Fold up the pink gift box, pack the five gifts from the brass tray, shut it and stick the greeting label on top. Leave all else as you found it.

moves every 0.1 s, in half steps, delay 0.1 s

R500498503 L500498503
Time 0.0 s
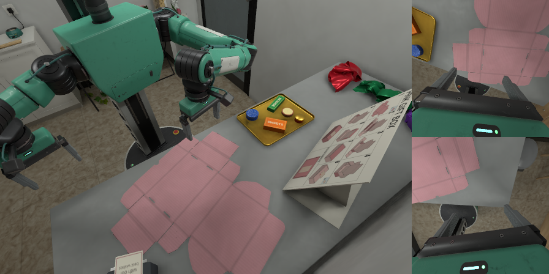C551 R390617316499600500429500430110e307602320 L491622355500600500428500430110e529605431

B498495502
B495483508
B490469516
B486457522
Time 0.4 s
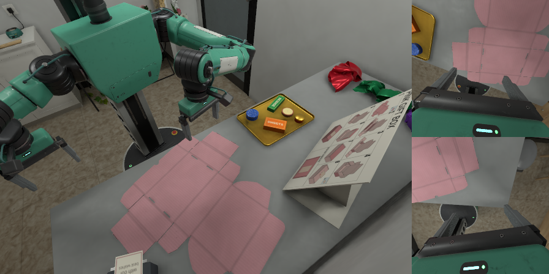C551 R389617314499600500430499429110e305602317 L490623355499600500430499429110e526605431

B484451524
B485452524
B487459520
B491472514
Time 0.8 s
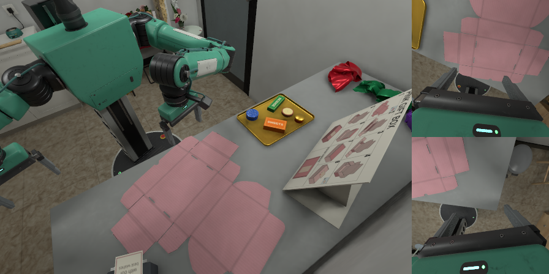C551 R378617304500600500435500424110e297601302 L476622351500600500435500424110e509605431

B496487507
hold
hold
hold
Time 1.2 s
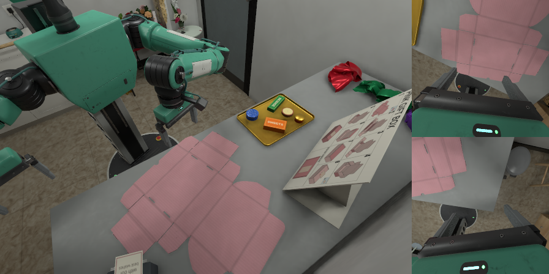C551 R378617302499600500436499423110e295602295 L475623351500600500436500423110e503605431

hold
hold
hold
hold
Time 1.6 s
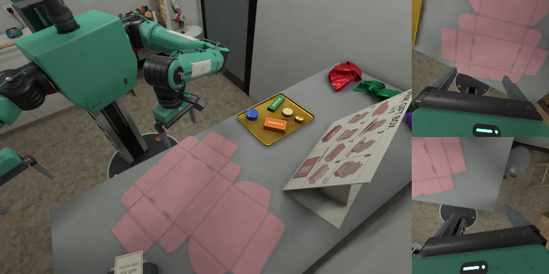C551 R377617301499600500436500423110e294602296 L474622351500600500436500423110e503605430

hold
hold
R529540515498500496488e508504496 L500536528497500498488e521500537
R560582527497500490476e523520490 L501574554491500495476e542492582
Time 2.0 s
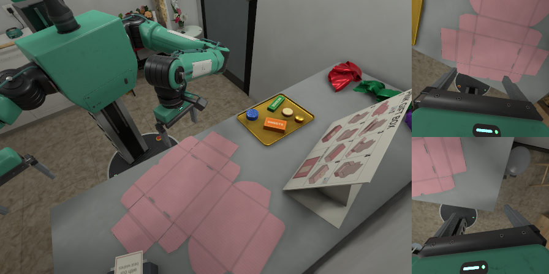C551 R378618301500600500436500423110e294602296 L474623351500600500436500423110e503605430

R574596533497500490500e536538487 L505590568490500497500e545492594
R574596533497500490487 L505588568491502495488e533514584
R573596530497500488500 L502590565491502495500e522540579
R572598529497500488488 L500590564492500497488e516552579
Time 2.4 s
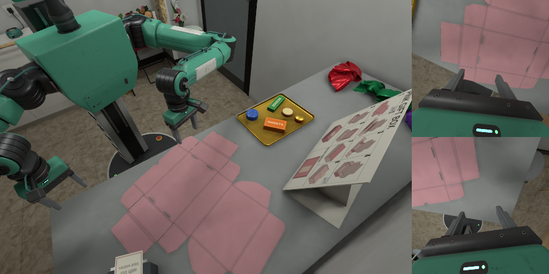C551 R392637307505600498436502423074e301608294 L475640363504600494436497424074e512605448

R572596531497500488500 L502588565492500497500e510552577
R574596533497500488488 L502588565491500495488e506550579
R572596531496502489500 L500588564491502495500e502548581
R565588528497502490500 L501580560492502497500e499540576
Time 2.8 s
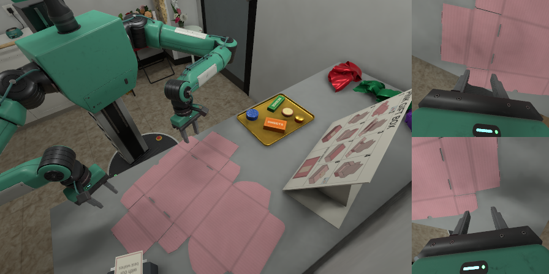C551 R409661314514599496437506423050e311621293 L475662379507599486435494424050e514616465

R541554519498500493500 L501550537494500498500
R515520507 L499518514
hold
hold
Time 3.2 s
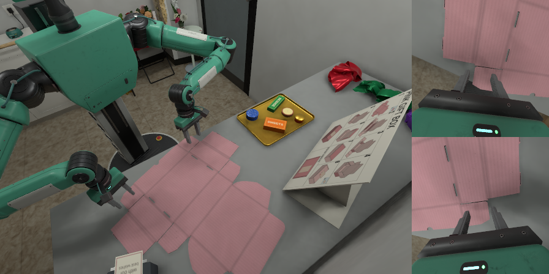C551 R417671316518598495437507423050e318630294 L475672385508598482435492425050e514622476

hold
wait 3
R498498503 L499496502
hold
hold
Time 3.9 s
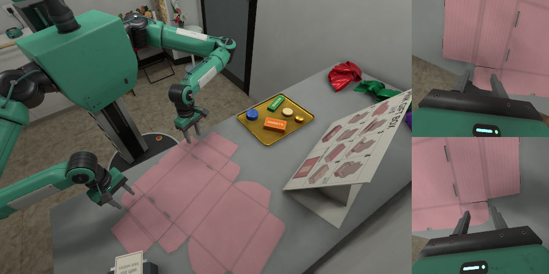C551 R417671316518598495437507423050e318630294 L475672385508598483435492425050e514622476

hold
R500520503 L494520501
R501540506 L490538500
R506532512 L485530493
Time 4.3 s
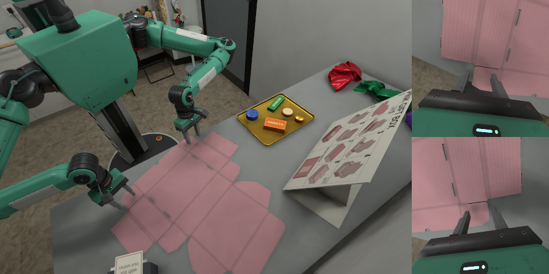C551 R416674317518598495437507423050e318631295 L474674385508598483435492425050e513623476

R512510517 L484508488
R512506517 L489504489
hold
hold
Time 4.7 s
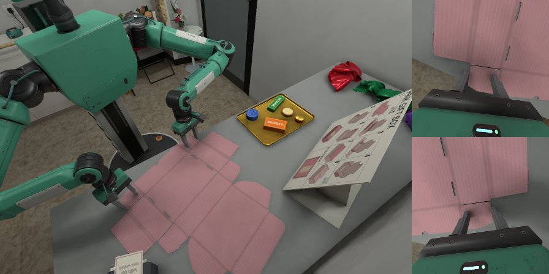C551 R417676318517598493436505423052e320633295 L472676383509598484435494424051e512625473

R508488509500500500500 L495488496500500500500
R508474509496500505500 L495474493507498495500
R510464513487502510500 L492462491514496488500
R510464516479506517500 L487462487520496481500e494466417
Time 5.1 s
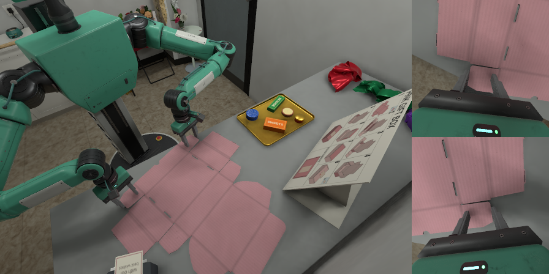C551 R418673318513599489436500424051e323633295 L472673383513599489436500423051e513624470

R515468520475506521500e595498493 L484466485525494479500e493452403
R515476520478504518500e586482491 L484474485522494482500e491446414
R504494508496500502500e517470488 L495494496502500497500e502472481
R492512494517496485500e443466488 L507514511482504514500e515506555
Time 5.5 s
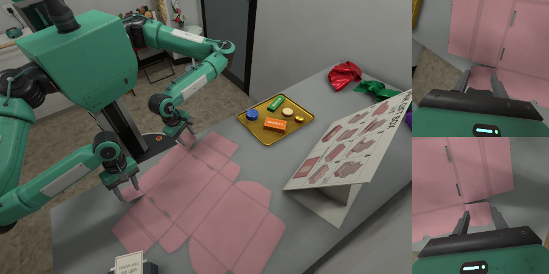C551 R420667320498596472435477428052e341631293 L470667381528596507440523423052e511614452

R486520489527494478500e408474494 L512524520473506522500
R483520486529494477500 L514522521471506523500
R484522485526496477500 L514524521474506523500
R487520490525496479500 L509524517475506521500
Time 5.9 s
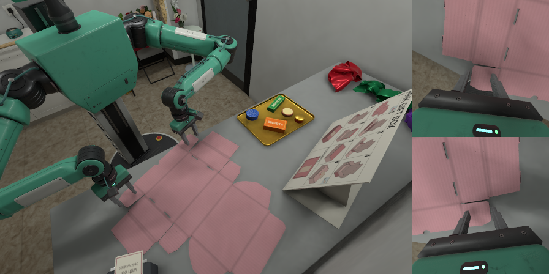C551 R417672317514599490436501423050e325626291 L473672384513598488435499424050e514617467

R501510506519496482500 L496512499479504517500
R517494521511496489500 L484494482486502512500
R521468525500500500500 L479466475500500500500
R523444526488502509500 L479444475511498489500
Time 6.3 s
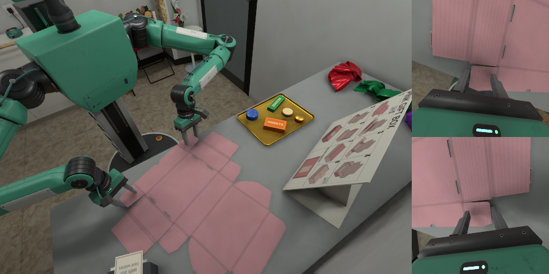C551 R418673319524597502439516423051e315624293 L472673383502597476435483426051e514621479

R530440539488502509500 L467440464510498490500
R537450547493502505500 L459450455507498495500e493472413
R543462555499500502500 L454462448501500498500e488480419
R547478560504498498474 L449476445496502502474e481496427
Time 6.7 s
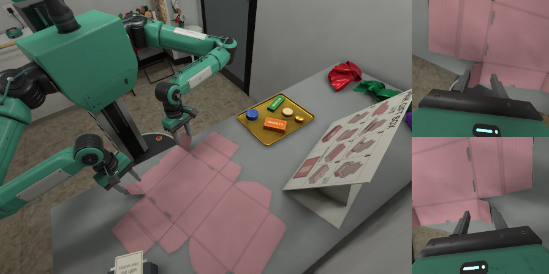C551 R425661327519598495436508423050e330625291 L465662375508598483435492425050e514615462

R545504559512496491500 L451504449489504511500e484520459
R540528552518496484481 L456528452481504518474
R532548543520496481500 L466550463478504518500
R524556531519496482500 L475558473478506515500
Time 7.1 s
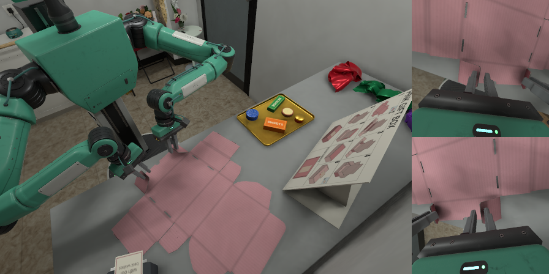C551 R435664338527596505440521423019e341631292 L455664363499596473434479427018e510618452

R512538517513496490500 L487542487487504510500
R502514507
R500500503501500498500
hold
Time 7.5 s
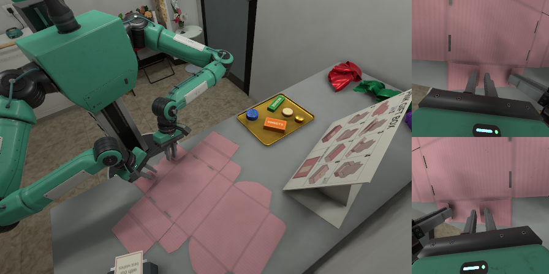C551 R437671341532594513443530424019e337636295 L453671360493594466434470431018e509626455

hold
hold
L500500503
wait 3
R487454484492502507512 L513454516506498492512
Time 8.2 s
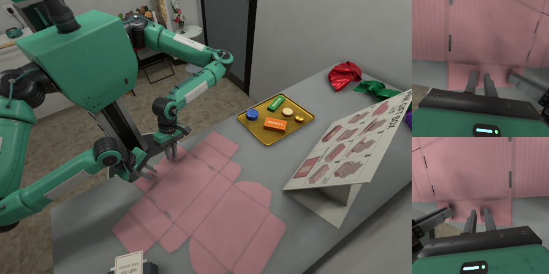C551 R437671341532594513443531424019e337636295 L453671361493594466434470431018e509627456

R476412466483504512523 L529410531514496486524
R479410445479504514500 L549408531517496485500e521422496
R493436428482504514510 L571434523517496485509
R512470407484504510500 L593468508512496484500
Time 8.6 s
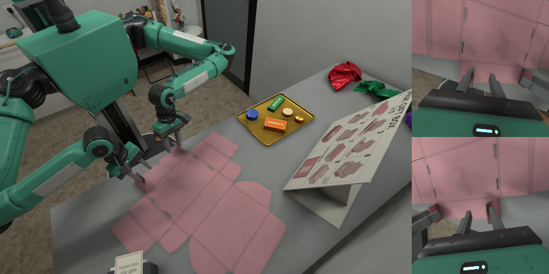C551 R434658334526596503439519423042e340628291 L459658365501596474434481427042e512616455

R526498396485502506506 L609496494508496486506
R542520398487502500500 L610522480501498488500
R553534404489502494506 L604534468496500489506
R559542406490500490500 L602542461493500489500e499510504
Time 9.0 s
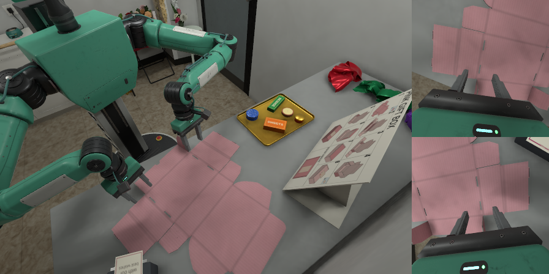C551 R439656313521597493437508423058e341623290 L481656364511597480434492425058e514610459

R559544409490500490507 L599544458492500491507e497512498
R561546410490500490500 L599546458492500491500e495516493
R557542418492500491500 L592544461492500491500e493518487
R535526449495500493500 L558526475
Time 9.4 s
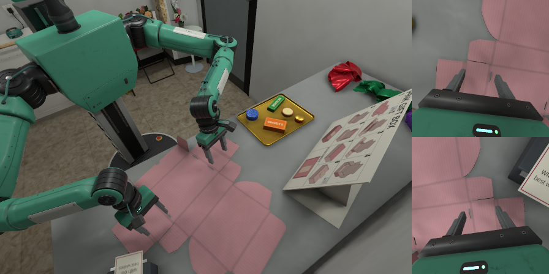C551 R451666292527595487437508422071e345626291 L503667355517595476434493425071e513613459

R514508483 L519506492
R502498501497500498500 L500496500497500498500
hold
hold
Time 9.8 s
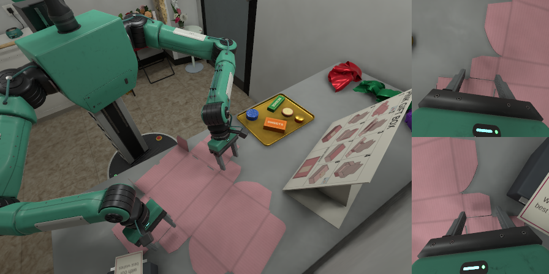C551 R456670285530594485438507422071e347627291 L511670351520594473434493426071e513614458

hold
hold
hold
L497498500
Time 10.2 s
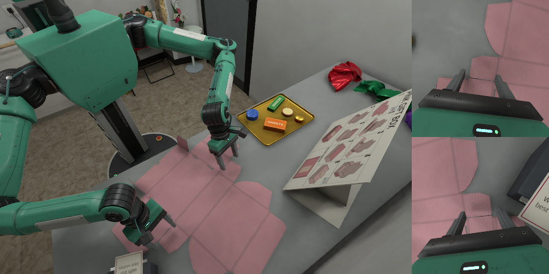C551 R456670286530594485438507422071e347627291 L511670351520594473434493425071e513614458

hold
L499498502
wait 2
R502522501 L500524500
R506544502 L501546496
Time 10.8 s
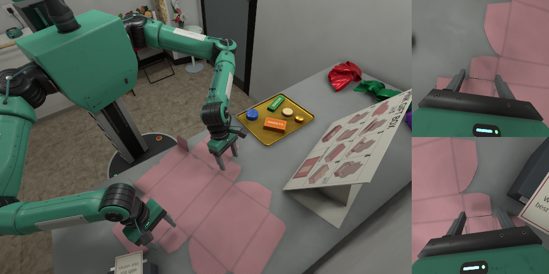C551 R456670286530594485438507422071e347627291 L511670351520594473434493426071e513614458

R510536510 L493536489
R513510516 L487510484
R510504516 L489504489
R509504512
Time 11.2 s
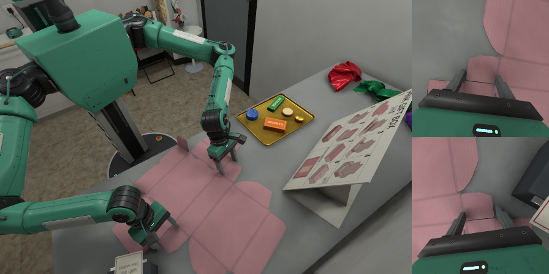C551 R457676286529594484437506422071e349629293 L510676349520594473434493425071e511618455

hold
hold
L495502496
R507500511 L495500496
R509488512500502500500 L494486495501500498500
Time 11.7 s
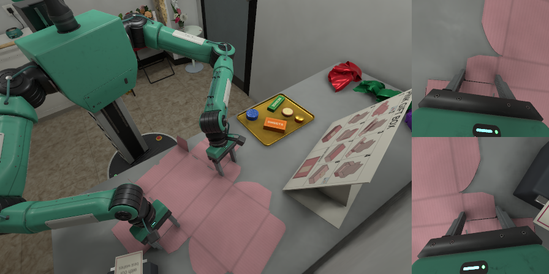C551 R458676287529594483437505422072e350629293 L510676348521594474434494425071e511618454

R509474512493504505500 L493472492507498495500
R512464514486506512500 L490464490514494488500
R514466518481508518500 L487464487519490482500
R518470519478510518500 L484470482523488480500e475464422
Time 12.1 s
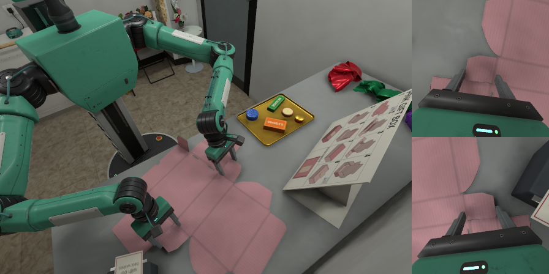C551 R459673287524595478435499424072e355627292 L510673348525595479435500424072e510614449

R516476518479510517500 L484476482521490483500
R508492509495502503500 L491490493504498495500
R496508499513494490500 L502508507487506510500
R488516493521490483500 L508518516479510517500
